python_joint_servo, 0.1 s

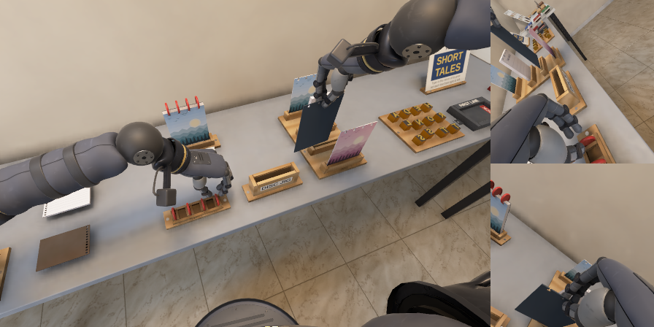R joints -20 132 16 124 83 -32 57, 497 -265 230, 4 0 -100, 99 17 4, 0, tips 15 41 124, 24 52 125, 7 53 124, -10 40 58, -21 40 53. L joints 66 36 -80 115 73 -58 -4, 419 0 65, 0 0 -100, -16 99 0, 13, tips 15 -32 125, 24 -60 125, 6 -60 125, -10 -40 66, -21 -40 59. Torso joints 652. Base. Camera 123 -14 555, 59 -12 -80, -20 -98 0
right.servo_j([-0.351, 2.312, 0.279, 2.169, 1.452, -0.566, 0.997])
right.gripper.move(0.000)
right.move_thumb(0.015, 0.041, 0.124)
right.move_index(0.024, 0.052, 0.125)
right.move_middle(0.007, 0.053, 0.124)
right.move_ring(-0.010, 0.040, 0.058)
right.move_little(-0.021, 0.040, 0.053)
left.servo_j([1.157, 0.620, -1.391, 2.006, 1.281, -1.007, -0.077])
left.gripper.move(0.013)
left.move_thumb(0.015, -0.032, 0.125)
left.move_index(0.024, -0.060, 0.125)
left.move_middle(0.006, -0.060, 0.125)
left.move_ring(-0.010, -0.040, 0.066)
left.move_little(-0.021, -0.040, 0.059)
torso.move(0.652)
base.move(0.000, 0.000, 0.000)

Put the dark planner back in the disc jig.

right.servo_j([-0.427, 2.335, 0.446, 2.275, 1.323, -0.680, 1.245])
right.move_thumb(0.016, 0.050, 0.120)
right.move_index(0.022, 0.046, 0.123)
right.move_middle(0.006, 0.050, 0.123)
right.move_ring(-0.010, 0.041, 0.057)
right.move_little(-0.021, 0.041, 0.051)
left.servo_j([1.157, 0.622, -1.390, 2.007, 1.283, -1.007, -0.078])
left.gripper.move(0.012)
left.move_thumb(0.015, -0.033, 0.125)
left.move_index(0.024, -0.060, 0.126)
left.move_middle(0.006, -0.060, 0.126)
